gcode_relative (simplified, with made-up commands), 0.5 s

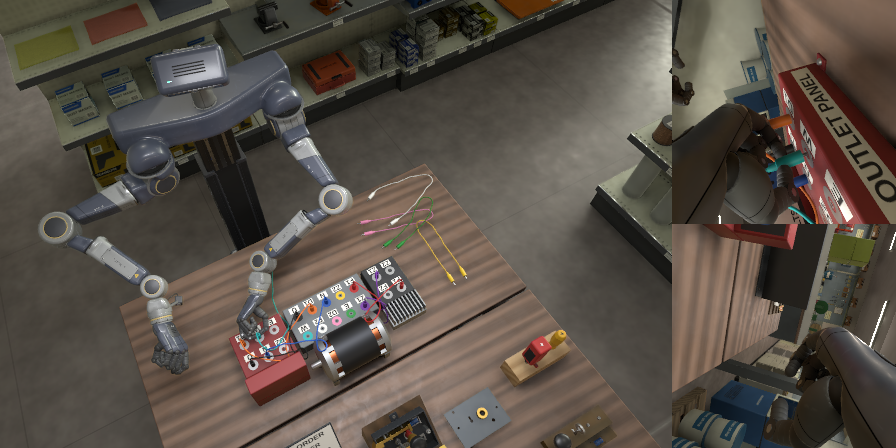R 548 -422 201, 48 -69 -53, 82 57 0, 15, tips 17 26 106, 17 68 108, 6 44 74, -10 41 66, -21 40 59. L 537 -154 77, 87 1 -50, 1 100 3, 1, tips 18 -36 106, 19 -58 108, 7 -45 63, -10 -43 56, -22 -42 51. Base. Camera 1181 -140 1587, -50 22 -84, 48 88 -5

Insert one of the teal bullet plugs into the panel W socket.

T1 G91 G1 X0.0 Y0.0 Z0.0 A0.0 B0.0 C0.0 S15.2
T2 G91 G1 X-1.4 Y-0.8 Z19.4 A-1.7 B0.2 C0.0 S10.3
T2 M100 (thumb) -1.4 12.4 3.2
T2 M100 (index) -2.4 -13.7 1.7
T2 M100 (middle) 0.0 0.6 5.0
T2 M100 (ring) 0.2 2.3 3.1
T2 M100 (little) 0.4 1.3 1.8
